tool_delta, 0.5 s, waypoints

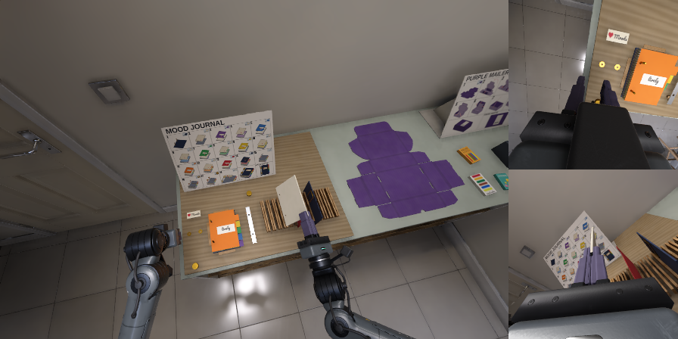R 163 667 184, -21 0 98, 81 56 17, 3. L -279 743 130, -5 97 25, 98 0 21, 30. Base. Head 0 62. Camera 1689, 0 88 47, 100 0 0

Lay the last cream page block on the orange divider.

R347409490498497567498 L500500500 B500500500
